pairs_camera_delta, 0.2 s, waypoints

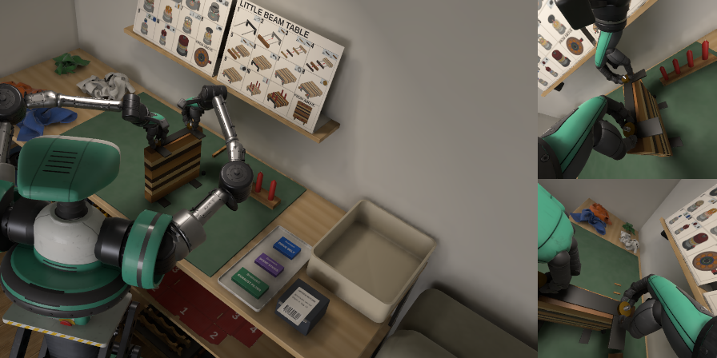R -266 -185 1867, -14 73 67, -55 -62 56, 19, tips 14 30 124, 23 64 125, 6 63 124, -10 40 61, -21 40 55. L -367 -119 1775, -14 73 67, -42 57 -70, 18, tips 16 -30 123, 24 -64 124, 5 -63 123, -10 -41 57, -22 -41 51. Base. Camera 2232, 14 -73 -67

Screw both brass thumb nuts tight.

R: position x=+0 y=+1 z=+1 rotation rx=-4.1 ry=+21.2 rz=+19.4 grip=-14 thumb thumb_x=+4 thumb_y=+23 thumb_z=-8 index index_x=-2 index_y=-16 index_z=-6 middle middle_x=+0 middle_y=-11 middle_z=-4 ring ring_x=+0 ring_y=+1 ring_z=-3 little little_x=+0 little_y=+1 little_z=-3 | L: position x=+1 y=+0 z=+1 rotation rx=+0.1 ry=-0.2 rz=-0.3 grip=-14 thumb thumb_x=+3 thumb_y=-33 thumb_z=-14 index index_x=-2 index_y=+16 index_z=-6 middle middle_x=+1 middle_y=+13 middle_z=-5 ring ring_x=-1 ring_y=-1 ring_z=-1 little little_x=+1 little_y=+1 little_z=+1 | base forward=+0 left=+0 turn_left=+0.0
